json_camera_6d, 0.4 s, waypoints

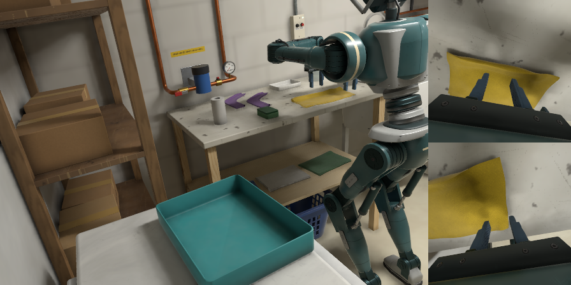R 685 -277 1671, 5 93 36, 95 -16 28, 41. L 527 -301 1708, 13 92 37, 95 -23 23, 46. Base. Camera 1390, -14 -92 -38
{"right": {"position": [0.685, -0.277, 1.671], "rotation": [-0.321, -0.322, 0.891, 0.946, -0.159, 0.283], "gripper": 0.041}, "left": {"position": [0.527, -0.301, 1.708], "rotation": [-0.298, -0.321, 0.899, 0.946, -0.226, 0.233], "gripper": 0.046}, "base": [0.000, 0.000, 0.000]}

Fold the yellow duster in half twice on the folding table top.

{"right": {"position": [0.687, -0.295, 1.662], "rotation": [-0.277, -0.327, 0.903, 0.959, -0.153, 0.239], "gripper": 0.044}, "left": {"position": [0.656, -0.327, 1.756], "rotation": [-0.291, -0.330, 0.898, 0.954, -0.168, 0.247], "gripper": 0.046}, "base": [0.000, 0.000, 0.000]}
